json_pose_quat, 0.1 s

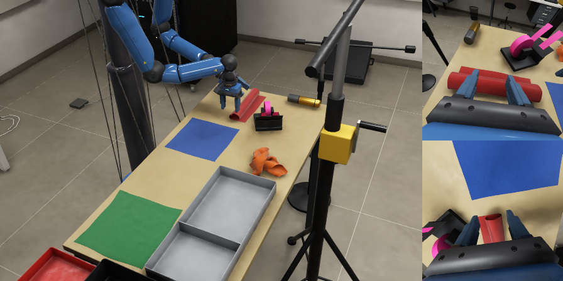R 445 9 90, 0 0 -100, -100 0 0, 60. L 434 184 80, 85 0 -52, 0 -100 0, 60. Base. Camera 1190 -1476 1165, -40 69 -60, 89 46 -6
{"right": {"position": [0.445, 0.009, 0.090], "rotation": [0.000, 0.707, -0.707, -0.002], "gripper": 0.060}, "left": {"position": [0.434, 0.184, 0.080], "rotation": [0.000, -0.873, 0.001, -0.488], "gripper": 0.060}, "base": [0.000, 0.000, 0.000]}

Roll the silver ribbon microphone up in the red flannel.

{"right": {"position": [0.445, 0.015, 0.089], "rotation": [-0.006, 0.707, -0.707, 0.004], "gripper": 0.057}, "left": {"position": [0.401, 0.185, 0.079], "rotation": [0.003, -0.889, 0.003, -0.457]}}
